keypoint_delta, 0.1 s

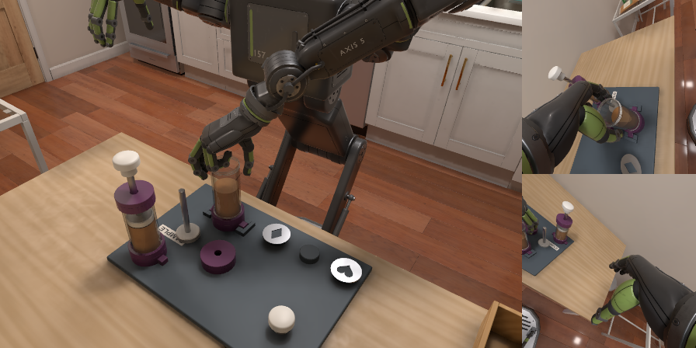R -278 292 872, 0 100 1, -54 1 -84, 96, tips 15 -12 123, 21 106 124, 4 106 125, -13 107 122, -28 104 102. L -68 468 624, -1 100 0, 100 1 3, 65, tips 15 -7 125, 23 -87 126, 6 -87 126, -10 -40 66, -21 -39 59. Base. Camera 615, 0 61 79, 100 0 0

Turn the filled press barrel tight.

R500500501499500500499500500 L500500502496499512508501486t500500500i500500500m500500500r500500499l500500500 B500500500
